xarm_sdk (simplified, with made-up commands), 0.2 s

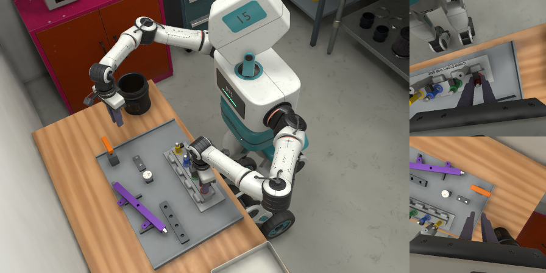R 543 -174 220, 0 0 -100, 30 -95 0, 19. L 359 178 89, 1 0 -100, 10 99 0, 20. Base. Camera 652 872 1464, -24 -53 -81, -88 47 -5
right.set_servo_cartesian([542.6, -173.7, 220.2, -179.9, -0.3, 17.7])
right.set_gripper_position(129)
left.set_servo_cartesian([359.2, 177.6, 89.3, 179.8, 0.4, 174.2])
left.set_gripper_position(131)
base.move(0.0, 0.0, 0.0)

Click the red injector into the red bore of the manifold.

right.set_servo_cartesian([544.6, -173.2, 219.1, -179.9, -0.1, 17.7])
left.set_servo_cartesian([359.0, 177.7, 69.9, 180.1, 0.0, 174.2])
left.set_gripper_position(62)
base.move(0.1, -0.1, 0.0)
